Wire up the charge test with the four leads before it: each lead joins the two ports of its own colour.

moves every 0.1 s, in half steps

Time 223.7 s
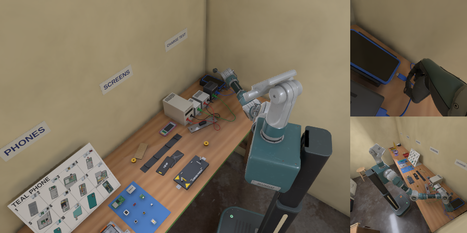C546 R570792595491600500563506577000t517537607i519552608m507544568r490541560l478540555e586747495

R496498505
R496498503
R496496500
R496496500
hold
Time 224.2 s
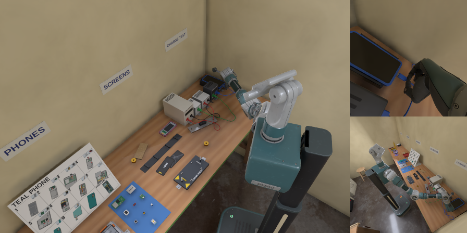C546 R569791596491600499563506577000t517537607i519552608m507544568r490541560l478540555e585746496

R498498499
hold
Rt501504498i501496498r500500499
Rm500500499l501501499
Rt501505497i501495497m500500498r500501498
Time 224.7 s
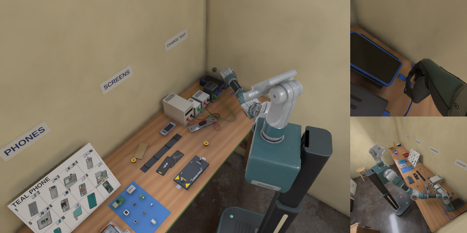C546 R569791596491600499564506577000t517537607i519552609m507544567r490541560l479541554e584746497

Rm500500497l500501498
Rt501506497m500500497r499501498
Rt502508496i502493495
R494496499500502500500t503515491i503486490m499500500
R488496503500506500500t504521485i504480483
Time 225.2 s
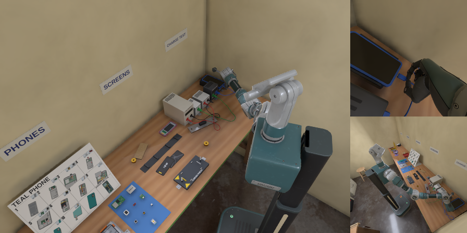C546 R569791596491600499564506576000t517538606i521553609m506544564r490543558l478541553e584745497

R484494506501506503500t504522484i503478481m500501500r500500499l501500499
R483494508501506503500t505522484m500501499
R483496508i505478482m500501498
R483496508r500501499l500501499
hold
